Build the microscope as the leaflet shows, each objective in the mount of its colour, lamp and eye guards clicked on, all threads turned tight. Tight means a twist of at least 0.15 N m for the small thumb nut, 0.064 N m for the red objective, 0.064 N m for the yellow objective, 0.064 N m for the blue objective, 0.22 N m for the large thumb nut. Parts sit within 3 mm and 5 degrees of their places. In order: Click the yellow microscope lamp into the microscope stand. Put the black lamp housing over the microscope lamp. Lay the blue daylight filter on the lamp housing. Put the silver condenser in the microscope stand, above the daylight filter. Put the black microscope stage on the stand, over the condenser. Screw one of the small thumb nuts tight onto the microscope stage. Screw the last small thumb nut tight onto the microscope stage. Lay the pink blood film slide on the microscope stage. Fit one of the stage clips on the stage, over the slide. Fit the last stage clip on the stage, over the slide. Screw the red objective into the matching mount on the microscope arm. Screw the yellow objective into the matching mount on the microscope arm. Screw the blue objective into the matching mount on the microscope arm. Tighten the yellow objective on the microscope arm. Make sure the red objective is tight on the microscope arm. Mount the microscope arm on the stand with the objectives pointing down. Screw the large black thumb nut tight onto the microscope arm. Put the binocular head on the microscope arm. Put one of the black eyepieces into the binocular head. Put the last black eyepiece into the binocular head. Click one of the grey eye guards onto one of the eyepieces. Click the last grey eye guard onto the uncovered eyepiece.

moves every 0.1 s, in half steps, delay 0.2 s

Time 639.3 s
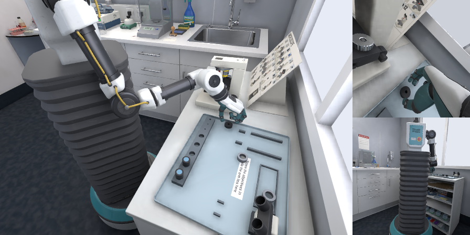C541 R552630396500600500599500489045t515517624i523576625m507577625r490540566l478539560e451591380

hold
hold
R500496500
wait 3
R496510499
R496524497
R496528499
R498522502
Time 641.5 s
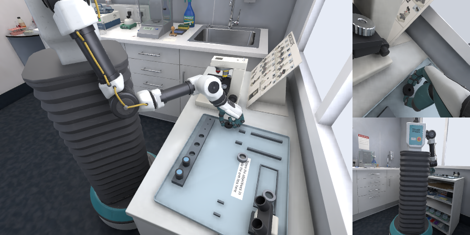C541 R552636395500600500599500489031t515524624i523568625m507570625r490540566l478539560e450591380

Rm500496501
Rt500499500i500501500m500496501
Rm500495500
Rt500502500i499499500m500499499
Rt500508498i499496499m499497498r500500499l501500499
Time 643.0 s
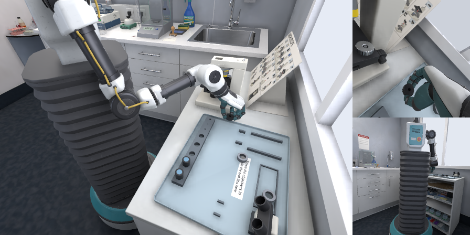C541 R553619396501600500600499499025t515525624i524566625m507564625r490540559l479540553e453589376

R511368536500448502500t501518496i499491498m499491497r500501498
R518374547500442502500t502519495l500501499
R522384558500440500500r499501499
R525398566500438500500r499502499
R527416570502438500500t501515496i498492498m500493497
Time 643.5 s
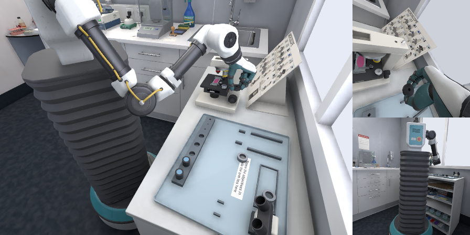C541 R556587405501600499590500544025t515526624i524566625m506564625r490542556l478541551e471580373

R529430572502438502500t501517495i498491497m500492496
R527448570500440500500t502518495i498490497m500491496
R525458568500440500500
R522470562500440500500m500492497
R521476555502438500500
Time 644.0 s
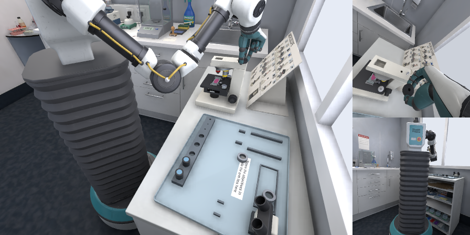C541 R564572423500600499554501584025t515526624i523566625m506564625r490543556l478541551e489567388

R514484544502444498500
R509488536500448498500
R505494523500458498500
R502496514500464500500
R499504506500474500500
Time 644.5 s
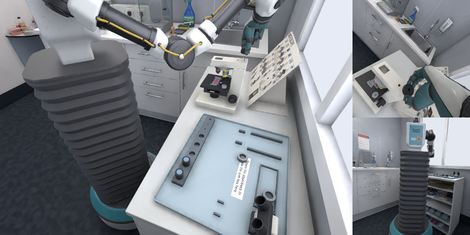C541 R568569433500600500509500600025t516526624i523566625m506564625r490543556l478541551e498554398

R499514504500484500500t500513497i499494499m500495499
R498516502
R496508501i499493498
R496500499500500498500
hold
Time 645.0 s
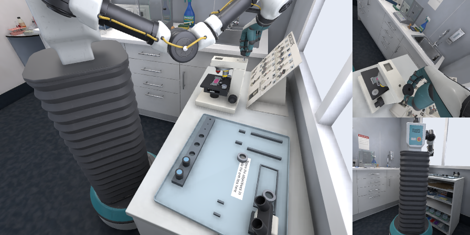C541 R568572434500600500496500600025t515526624i523567626m506565626r490543556l478541551e500551399

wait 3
R496496501
hold
hold
R497498504497500495500
R497498506495500491500
R497498506495500493500
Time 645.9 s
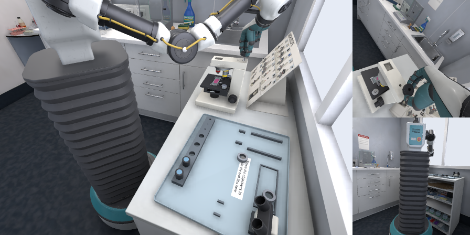C541 R569572434501600499496501600025t515526624i523566625m506564626r490543556l478541551e499552399

R495500503
R496506501
R496514499
R498516500
R498514502
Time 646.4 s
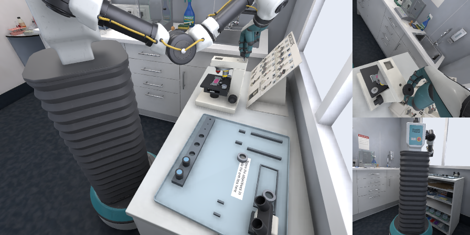C541 R569574434504600497496503600025t515526624i523566625m506564626r490543556l478541551e498553400

R496510501m500493497
R496502501
Rt502513497
Rt502515496
Rt502514496
R496496499500524500500t502517495i499492498m500492497
R496496499500566500500t503519495i499491498
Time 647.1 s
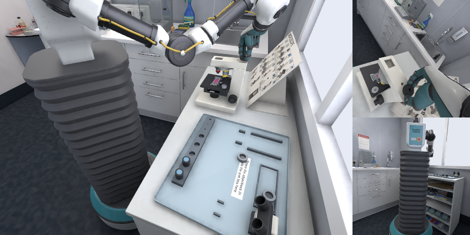C541 R569577435504600497496503600025t514525624i523566625m506564625r490543556l478541551e498554400

R496496499498600500500t502516496i499492498m499493497
R496496501498614500500t503518496i499491498m499492497
R496496501500614498500t503518495i499490497m499491496
R498496502500616498500
R498496502498616500500
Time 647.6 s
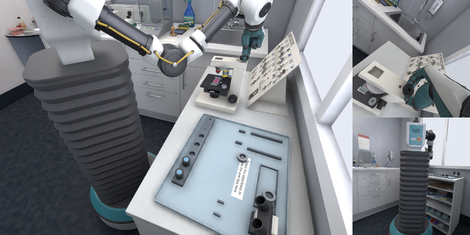C541 R569577434501600495560503580025t514526624i523566625m506565625r490543556l478541551e487567404

R498496502498616502500
R498496502498618502500
R496496501498616500500
R496496501496616499500
R498496502498614500500
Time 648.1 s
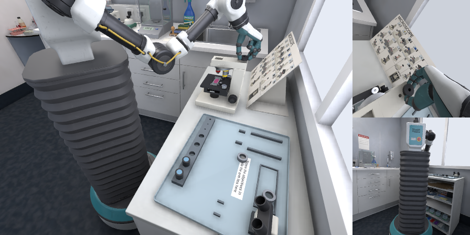C541 R569577434496600497599504491025t514526624i524566625m506564625r490543556l478541551e480567422

R498496502498616500500
R498496502498612502500
R496496501498590502500
R496494501498550500500t505519495m500492498
hold
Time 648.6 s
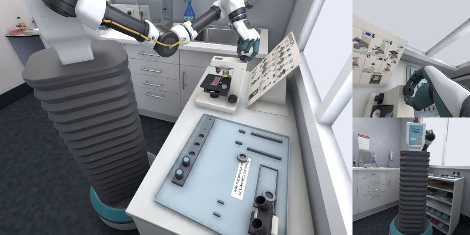C541 R568577434495600501547503412025t513526624i524565625m506564625r490543556l478541551e488551430

hold
hold
R498496502499498496500t502511498i499495499m500496499
R497496504499490490500t500501500i500499500m500499500
R499496504501456492500t500498500i500502500m500502500
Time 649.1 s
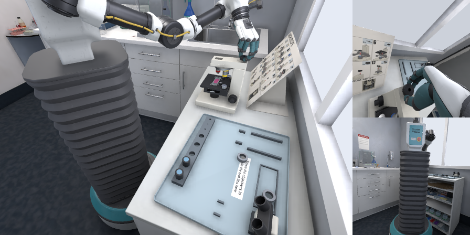C541 R568577434495600501535503406025t515525624i524566625m506564626r490543556l478541551e488549430

R499498504501420496500t500496500i500504500m500504500
R498498502500396498500t500496500i500504500m500505500
R496498501500390498500i500503500
R496496499500390498500i500501500
R498496500498390500500t500501500m500503499r500498504l500500503
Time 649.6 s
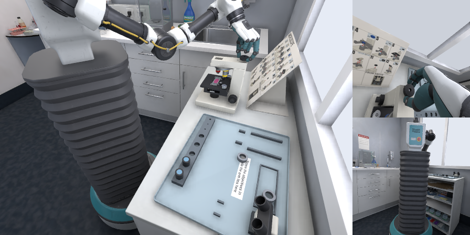C541 R569577434499600501581501441034t514521625i524570625m506569626r490543556l478541551e479565426

R498496502498388500500r500499503l500499503
R498496502500388500500t501501500i500501500r500498507l501498506
R496496501502386500500r500500504
R496496501502388500500r500500504l500500503
R496496501500388500500r500500502l500500502
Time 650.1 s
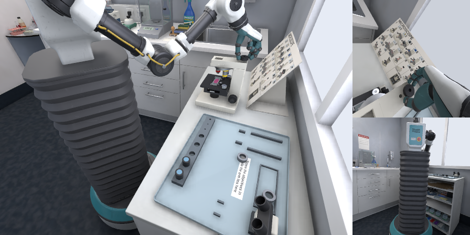C541 R569577434500600500594500534036t515521625i524571625m506572625r490541561l478540556e482570409

R496496501500388500500r500500502
R496496499502388502500m501499500
R496496499502394502500r500500501l501500501
R498496500502428500500r500499501
R496496501502468500500
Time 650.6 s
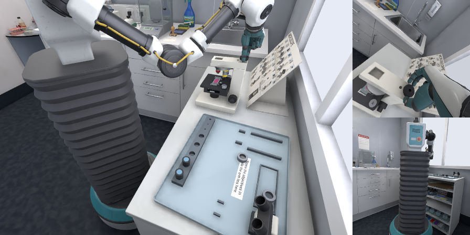C541 R568577435500600500524500597036t515521625i524572625m506572625r490541565l478539559e496558398

Rr500499501
hold
hold
hold
hold
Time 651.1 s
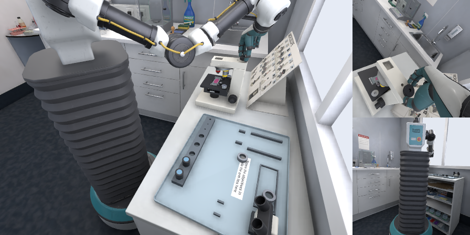C541 R568577435500600501502499600036t515521625i524572625m507572625r490540566l479540559e498555399

R500498500
hold
hold
R496496501
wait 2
R496496501t500506500i500495500m500495500
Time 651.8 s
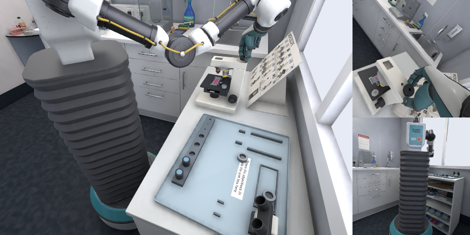C541 R569577434500600500502500600036t515521625i524572625m507572625r490540566l479540559e498555399

hold
Rt500506500i500495500m500495500
R496496499498508500500t500502499i500499500m500499500
R496496499498546500500t501509498i499497499m499497499r500500499l500500499
R498496502500588500500t501516496i499493498m499493497r500500497l500500497
R496496501500612500500t502520494i499491497m499490496
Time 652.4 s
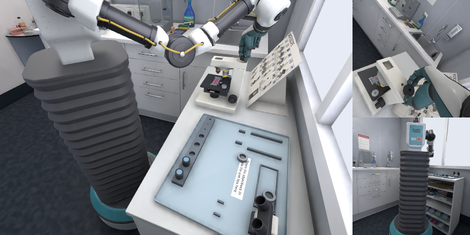C541 R569577434500600500507500600029t515525625i524568626m507569626r490540566l479540559e496558398

R498496502500620500500t502518495r500500497
R498496502500620500500t503518495i498490498r500500497l501501498
R498494502498620500500l501501498
R498494502498618500500r500500497l501501498
R498496502498620500500r500501497l500500498
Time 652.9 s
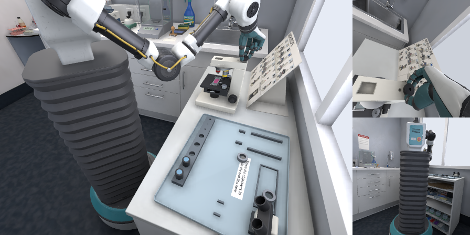C541 R568577434499600501587500549026t514527624i524568625m506567625r490540562l479540556e482571410

R498496502498622500500
R498496502498624500500r500501497l500500498
R498494500498622502500
R498494500498618502500
R498494500496584499500r500501499l500501499
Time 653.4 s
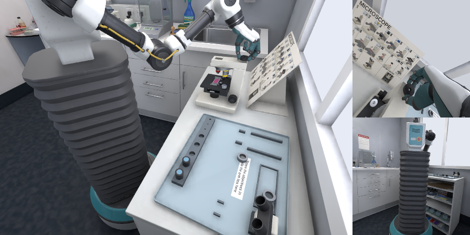C541 R568577434500600502585501448025t514527624i524568626m506567625r490541558l478541553e480563427

R498494500498542498500
hold
Rr499502499
hold
Rt502513497i499494498m500495498r500501500
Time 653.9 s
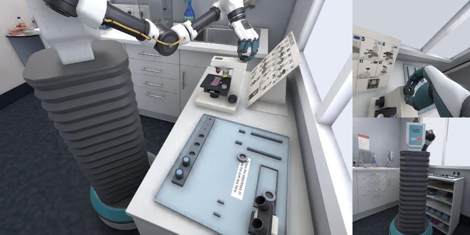C541 R568577434500600500550500414026t514527624i524567625m506566625r490542556l478542551e484556430

R498494500500498500500t500503500i500499500m500499500r501499500
R498494500500484500500t500498500i500502500m500502500
R498496500500444500500t500497500i500504500m500504500r500499500
R498498502500404500500t500497500i500504500m500504500
R496498499500384500500
R498496500500380500500t500499499
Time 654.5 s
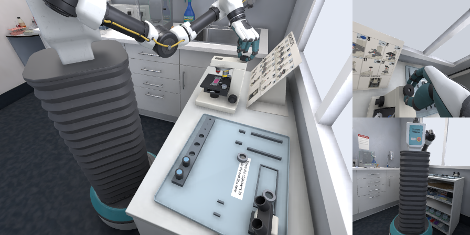C541 R569577434500600501570501429032t514523625i524570625m506569625r490542556l478542551e480562427

R498496502500378500500r500499502l500499502
R497496504500378498500r500499503l501498503
R497496504500376498500m501501500r500499507l501498505
R498498502500376500500l500500504
R496496501502376500500t501500501l500500502
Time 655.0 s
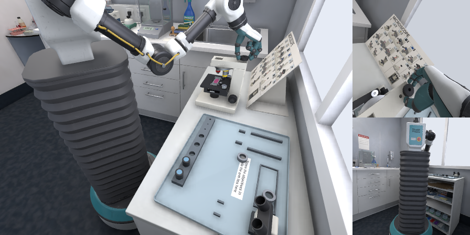C541 R569577434500600500597500526035t514522624i524572626m506571625r490541559l478540554e481570411

R496496501502376502500r500500502l500500502
R496496501502378502500r500500502
R496496501502388500500r500500502l500500502
R496494501502430500500
R496494501502472500500
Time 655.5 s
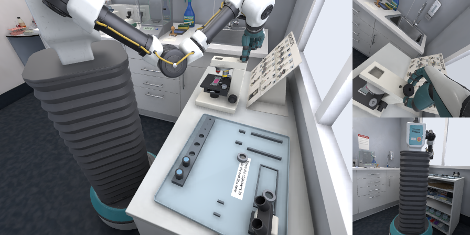C541 R569577434500600499523501597036t515521625i524572626m507572625r490540565l478540558e496558398

Rr500500501
Rl501499501
hold
hold
Rt500506500i500494500m500495501
